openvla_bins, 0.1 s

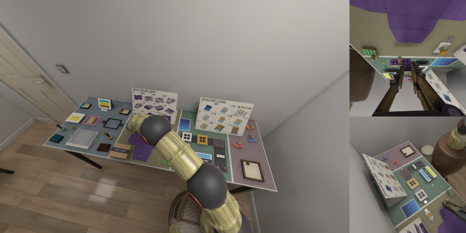R -76 183 914, 72 44 53, 4 -80 60, 20. Base. Camera 927, 0 -62 -79

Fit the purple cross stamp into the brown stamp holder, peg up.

130 127 127 131 111 141 23 128 128 128
